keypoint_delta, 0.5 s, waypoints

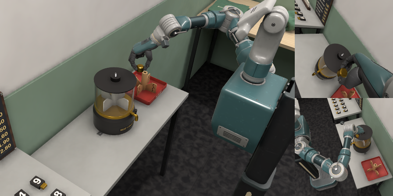R 44 733 1092, 2 100 -1, -100 2 3, 23, tips 15 26 124, 23 64 125, 5 65 125, -10 43 56, -22 42 50. Base. Camera 1054, 6 64 77, 99 -10 0

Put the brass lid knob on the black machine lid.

R400498486483501502511500502t502521494i499490497m500490496r500500500l500500500 B500500500
